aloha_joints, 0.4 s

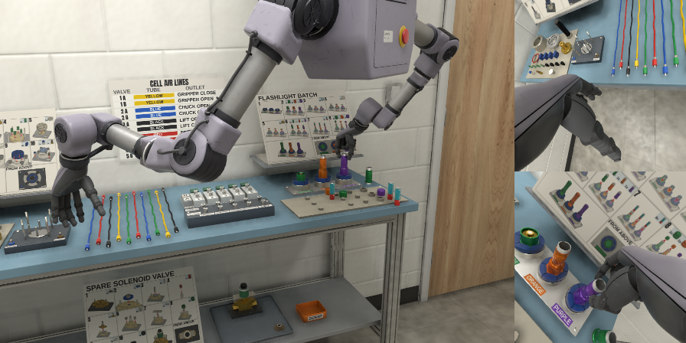R joints -57 72 99 -18 -20 105, 294 -550 985, 0 0 -100, 95 -32 0, 17, tips 15 24 124, 22 69 125, 5 43 74, -11 40 66, -27 37 60. L joints 17 27 85 26 -87 3, 492 451 1021, -37 -5 -93, -93 -7 37, 96, tips 15 12 123, 26 -105 124, 5 -106 125, -16 -106 122, -40 -102 103. Torso joints 662. Base. Camera -441 945 1402, 60 -75 -28, -79 -61 -3
[0.305, 0.468, 1.476, 0.462, -1.523, 0.045, 1.00, 0.015, 0.012, 0.123, 0.026, -0.105, 0.124, 0.005, -0.106, 0.125, -0.016, -0.106, 0.122, -0.040, -0.102, 0.103, -0.996, 1.248, 1.731, -0.319, -0.345, 1.826, 0.17, 0.015, 0.024, 0.124, 0.022, 0.069, 0.125, 0.005, 0.043, 0.074, -0.011, 0.040, 0.066, -0.027, 0.037, 0.060, 0.662, 0.000, 0.000, 0.000]

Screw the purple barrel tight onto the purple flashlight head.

[0.305, 0.468, 1.476, 0.462, -1.523, 0.045, 1.00, 0.015, 0.012, 0.123, 0.026, -0.105, 0.124, 0.005, -0.106, 0.125, -0.016, -0.106, 0.122, -0.040, -0.102, 0.103, -0.993, 1.243, 1.737, -0.304, -0.356, 1.814, 0.10, 0.015, 0.028, 0.124, 0.022, 0.064, 0.125, 0.005, 0.043, 0.074, -0.012, 0.040, 0.065, -0.027, 0.037, 0.060, 0.662, 0.000, 0.000, 0.000]
